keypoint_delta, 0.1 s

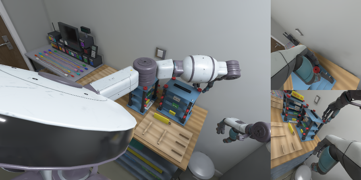R 523 694 415, 0 100 1, -3 -1 100, 31, tips 22 32 153, 33 84 154, 9 83 154. L 471 617 721, 1 100 0, 51 -1 -86, 34, tips 22 -31 153, 34 -85 155, 9 -86 155. Base. Camera 890, 3 67 74, 100 -5 0

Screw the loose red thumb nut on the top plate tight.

R500499500499501505500501496t500500500i500500500m500500500 L500500498512500507484499496t500500500i500501500 B500500500
